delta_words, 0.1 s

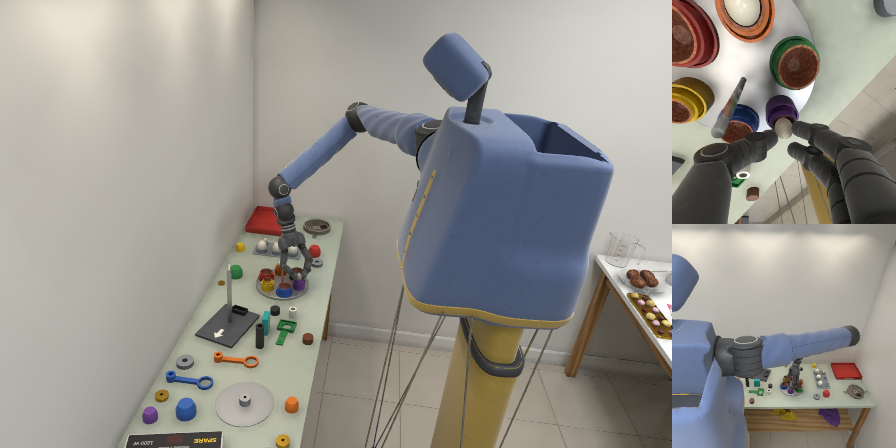R -60 1113 1717, 29 92 -25, 91 -18 38, 14, tips 0 -19 176, 15 19 178, -15 16 178. Base. Camera 1979, 4 46 89, 100 -8 0

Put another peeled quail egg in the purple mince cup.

R right 1 down 5 tipaway 0 close 2t500501499i500499499m500500500 B500500500
